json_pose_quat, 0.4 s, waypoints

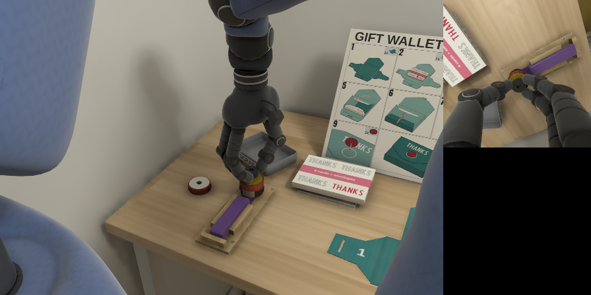R 565 198 75, -1 0 -100, -93 36 0, 17, tips 0 -20 176, 15 19 177, -15 20 178. Camera 33 -228 553, 61 58 -53, 66 -75 -6
{"arm": {"position": [0.565, 0.198, 0.075], "rotation": [0.003, 0.567, -0.823, 0.000], "gripper": 0.017, "thumb": [0.000, -0.020, 0.176], "index": [0.015, 0.019, 0.177], "middle": [-0.015, 0.020, 0.178]}}

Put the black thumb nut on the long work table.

{"arm": {"position": [0.566, 0.201, 0.076], "rotation": [0.001, 0.845, -0.535, 0.000], "gripper": 0.003, "thumb": [0.000, -0.010, 0.172], "index": [0.015, 0.012, 0.175], "middle": [-0.015, 0.013, 0.176]}}
